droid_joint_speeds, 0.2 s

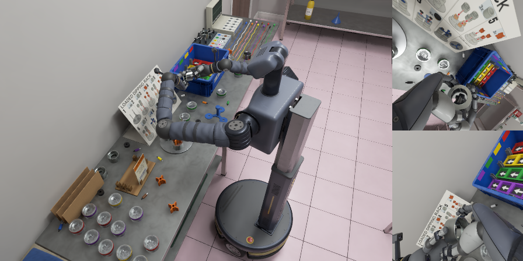R joints 40 47 -39 117 40 -44 130, 599 -107 283, 37 92 -11, 83 -39 -41, 81, tips 15 -1 125, 23 94 126, 6 94 125, -10 41 63, -22 40 58. L joints 79 23 -74 82 101 -55 137, 601 -94 281, 2 -100 -7, -17 -7 98, 56, tips 15 -12 125, 24 -83 126, 6 -83 125, -10 -43 56, -22 -41 51. Torso joints 722. Base. Camera -296 944 1305, 43 -52 -74, -80 -60 -4

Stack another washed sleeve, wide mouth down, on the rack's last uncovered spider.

[-0.01, 0.01, 0.00, 0.00, 0.00, 0.01, 0.00, 0.16, 0.000, 0.000, 0.000, 0.000, 0.000, 0.000, 0.000, 0.000, 0.000, 0.000, 0.000, 0.008, -0.002, 0.000, 0.005, 0.00, 0.00, 0.00, 0.00, 0.00, 0.00, 0.00, 0.57, 0.000, 0.000, 0.000, 0.000, 0.000, 0.000, 0.000, 0.000, 0.000, 0.000, 0.000, 0.000, 0.000, 0.000, 0.000, 0.000, 0.000, 0.000, 0.00]
